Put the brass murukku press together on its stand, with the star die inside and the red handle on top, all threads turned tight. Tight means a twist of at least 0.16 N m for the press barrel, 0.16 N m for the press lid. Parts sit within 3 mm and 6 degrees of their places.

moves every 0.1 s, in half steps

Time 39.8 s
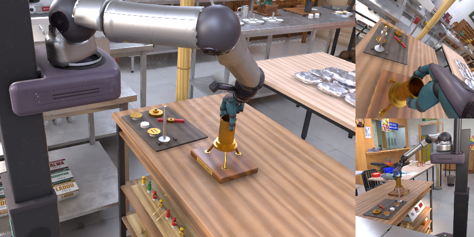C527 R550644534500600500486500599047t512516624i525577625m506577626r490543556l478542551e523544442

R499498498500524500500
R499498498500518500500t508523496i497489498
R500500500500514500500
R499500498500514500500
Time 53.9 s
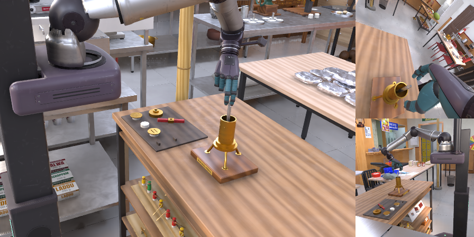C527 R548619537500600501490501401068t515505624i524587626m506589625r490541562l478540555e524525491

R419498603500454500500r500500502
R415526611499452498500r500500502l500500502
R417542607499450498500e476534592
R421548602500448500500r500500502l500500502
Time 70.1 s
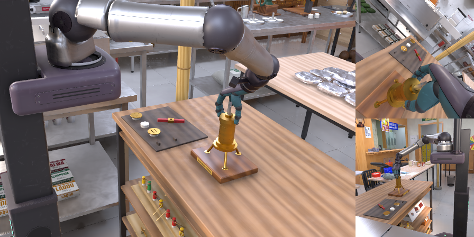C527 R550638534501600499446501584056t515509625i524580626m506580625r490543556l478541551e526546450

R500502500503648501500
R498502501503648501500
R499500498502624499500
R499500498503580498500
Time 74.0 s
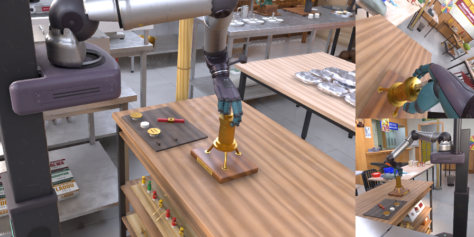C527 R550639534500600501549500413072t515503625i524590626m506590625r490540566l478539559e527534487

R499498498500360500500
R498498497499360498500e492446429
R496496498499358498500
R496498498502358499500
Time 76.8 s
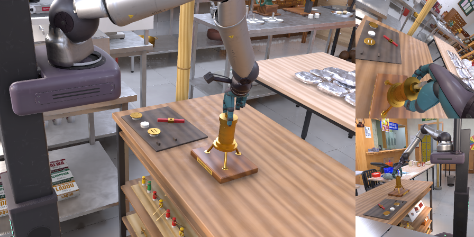C527 R550639534500600500502500600059t515510625i524583625m506583625r490540565l479539559e523520457

Rt501517498i499492500m500490498
Ri499492499r500500497
R498498501500524500500t501517498i499490499m500489498r500500497l501500498
R497498502500564500500l501501498
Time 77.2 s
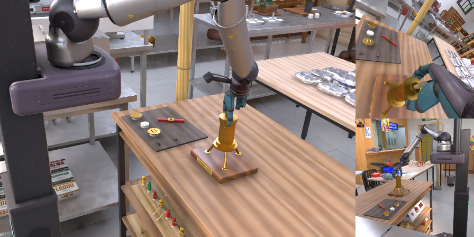C527 R550639534500600500507500600056t515511624i524582625m506582625r490540562l479540556e523520457

R497498502500604500500r500500497l500501498
R498498501500628500500t501518498i499492499r500500497l500500498e497482517
R498498501500638500500
R497498499499640498500t502519498r500501497l500501498
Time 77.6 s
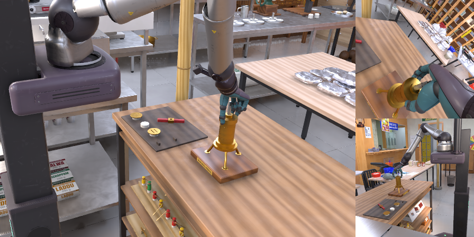C527 R550639534499600501569500573056t514509624i524580625m506581625r490540559l479540553e522517459

R497498499497640499500e515518567
R496498501497640499500
R496498501497640499500t503519498i499494500m500492499r500501499l500501499e519538588
R497498502497640499500
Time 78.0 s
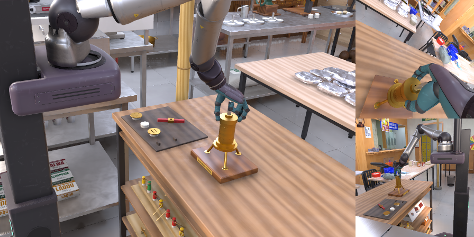C527 R550639534500600501600500503057t514510624i524581625m506581625r490541557l478542551e524520470

R497498502499640498500
R497500502500640500500t504520498m500491498r499502499e512558581
R497500502500640500500
R499500503498640501500
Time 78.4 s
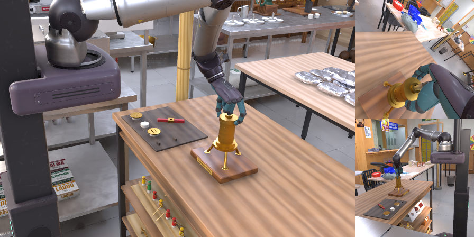C527 R550639534501600501573500432056t514510624i524581626m506582625r490543556l478542551e526529482

R499500503498640501500
R499500503499640503500e506574542
R499500503501640502500
R499500503501642502500t504518498i499491499m500489498
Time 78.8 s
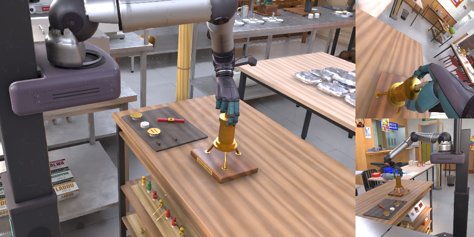C527 R550639534500600500505500400056t514511624i524582626m506582625r490543556l478542551e527539489

R501500502500642500500
R501500502500642500500
R501500502500640500500
R502500499502640499500
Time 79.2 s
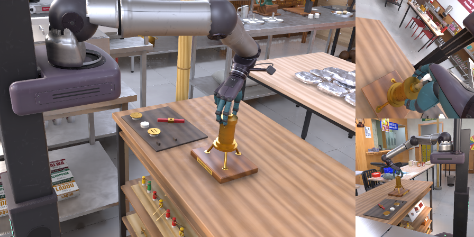C527 R550639534500600500433500426056t516512624i524583625m506582625r490543556l478542551e528548489

R502500499502640499500
R502500499502642499500
R502500499503642501500
R501500497503642501500
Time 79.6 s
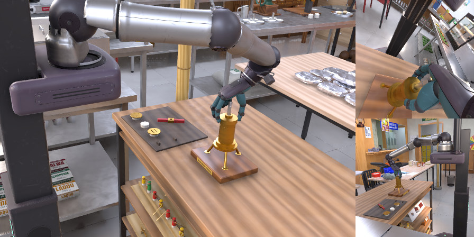C527 R550639534500600500400500494056t517511624i524582625m506582625r490543556l478542551e529553477

R501500497503642501500t500517498
R501500497500642500500
R499500498500642500500
R500500500502642499500
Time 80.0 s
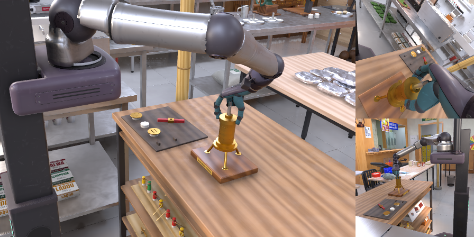C527 R550640534500600499425501566056t516511624i524582625m506582625r490543556l478542551e527551456

R499498498503624501500
R499498498503594501500
R499498498503562501500
R500498500502544499500
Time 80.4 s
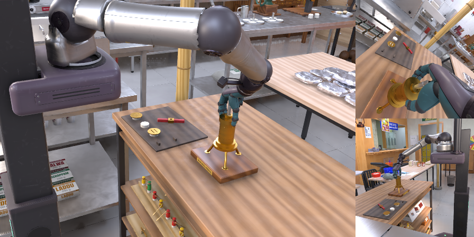C527 R550640534499600500467500594056t513511624i524582625m506582625r490543556l478542551e524545443

R500498500502532499500
R500498500502524499500t505518498
R500498500500518500500
R500498500499516498500
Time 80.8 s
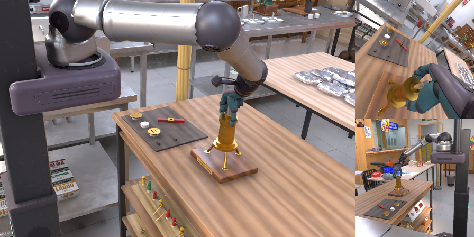C527 R550640534499600500479500598056t513511624i524581625m507582625r490543556l478542551e523543441

R500498500499514498500t507518498
R500498500500514500500
R499498498500512500500
R499498498500512500500
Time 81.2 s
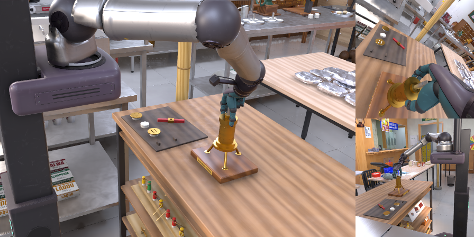C527 R550640534500600500485500599056t514511624i525581625m506582625r490543556l478542551e523541441

R499498498500512500500
R499498498500512500500
R499498498502512499500t507518498i497491499m500490498
R499498498502514499500
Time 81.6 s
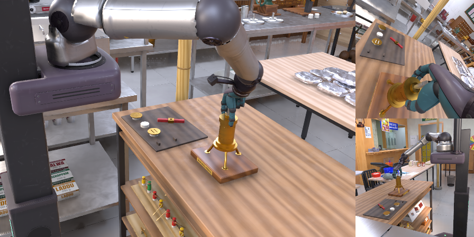C527 R550640534500600501491499600056t513511624i524582625m507582625r490543556l478542551e522539441

R497498499500500500500
hold
Rt509518498m499490498
hold
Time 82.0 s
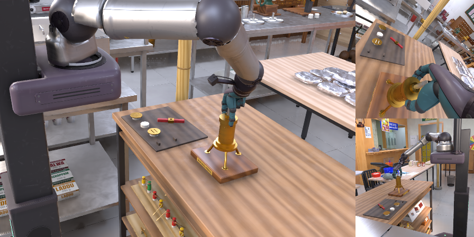C527 R550640534500600500489500599056t515511624i523582625m507582625r490543556l478542551e522539441

R497498499500500500500
Rt506515499i499493500m500492499
Rt502506500i500497500m500497500
Rt500499500i500501500m500501500
R497496499t500497500i500503500m500503500
R497492499t500495500i500505500m500505500
R497474499t501493500i500507500m500508500r500499502l500500502
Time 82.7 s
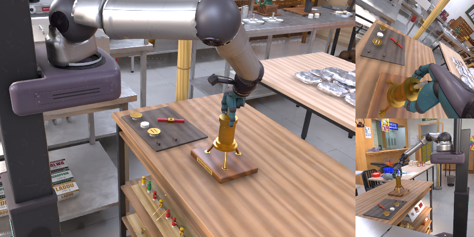C527 R550639534499600500489500599063t514508624i523585626m507585626r490543556l478542551e522539441

R497448499t501495500i500505500m500505500r500498506l501498505
R497412499t501498500i500502500r500499504l501497505
R497386502500502500500r500497504l501498505e479430485
R482388524r500498504l500500503e482434495
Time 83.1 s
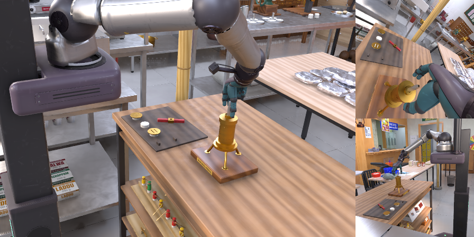C527 R550628534500600500490500599072t515503624i523590626m507590626r490541561l479539556e520531440

R465408552500504500500l500500502e491440520
R442458583l500500502e509456554
R430504601r500501502
R423542610500502500500
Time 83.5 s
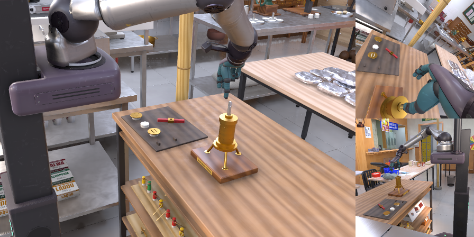C527 R543618544499600500491500600072t515503624i523590626m507590626r490539565l478539559e520523446

R423562610500504500500
R424568607
R425572604500504500500
R425574604501504497500
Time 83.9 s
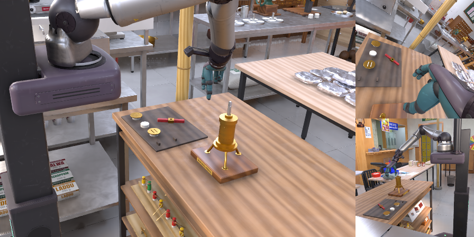C527 R531629562499600500493500600072t515503624i523590626m507590626r490540566l478539559e525522466

R426574606
R426574606501504497500
R427574605
R426576603500504500500
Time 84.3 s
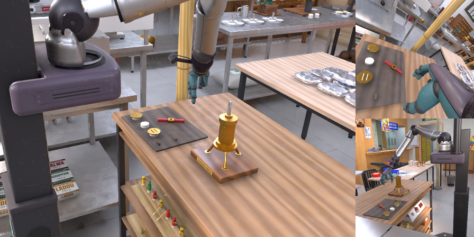C527 R520640577500600500495500600072t515503624i523590626m507590626r490540566l478539559e523523493

R428578602
R429580599502504499500
R432584594
R440586584
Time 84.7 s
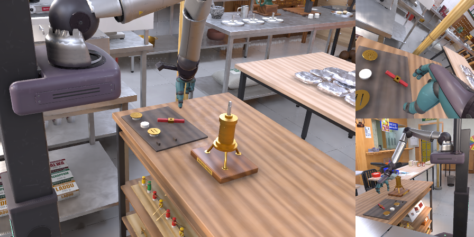C527 R508654596499600500497500600072t515503624i523590626m507590626r490540566l478539559e515531517

R450586571499502498500
R464578547
R478566529502502499500
R487544513502502499500
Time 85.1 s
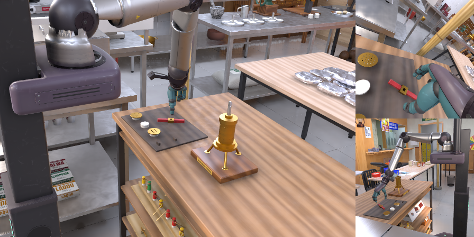C527 R501668606500600499498501600072t515503624i523590626m507590626r490540566l478539559e508542530

hold
hold
hold
hold
